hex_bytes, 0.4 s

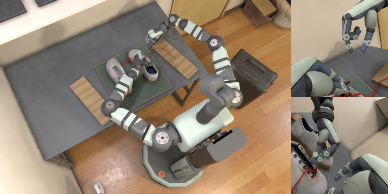R 111 1335 855, -26 95 -14, -90 -30 -32, 8, tips 13 24 105, 13 54 105, 6 36 63, -8 34 56. L 74 1374 786, 42 79 43, 44 24 -86, 0, tips 12 -36 106, 14 -43 105, 5 -38 57, -8 -35 50. Base. Camera 2260, 6 94 35, 100 -6 0

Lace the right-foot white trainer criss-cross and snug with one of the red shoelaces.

800800800800800800E568008008008008008008008008008008008008AA790700984A635D3FFF800800800800800800800800800800800800800800800
